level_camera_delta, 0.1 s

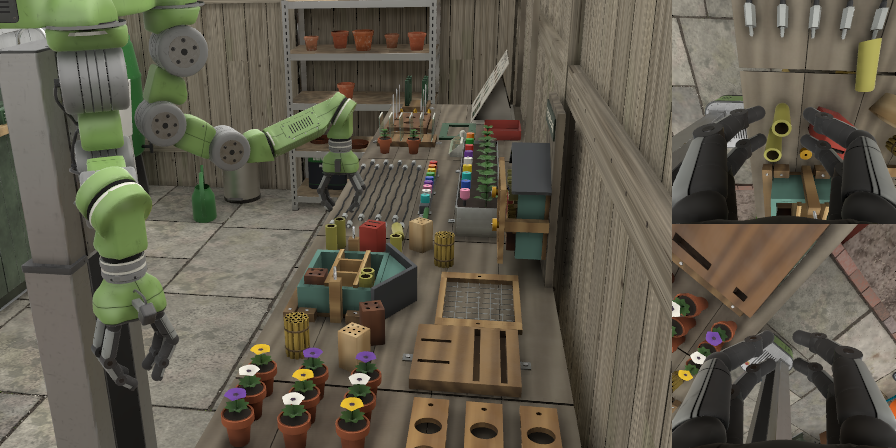R -295 563 929, 1 100 0, -83 1 -56, 20, tips 19 -18 147, 18 18 147, -18 18 146, -18 -18 147. L -3 656 1892, 0 100 0, 98 0 -18, 42, tips 18 29 147, 18 -29 147, -18 -29 147, -18 29 147. Base. Camera 771, -1 35 94, 100 3 0

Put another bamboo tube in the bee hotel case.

R500500500500500500501t500500500i500500500m500500500r500499500 L498512500499501500500t500500500i500500500m500500500r500500500 B500500500
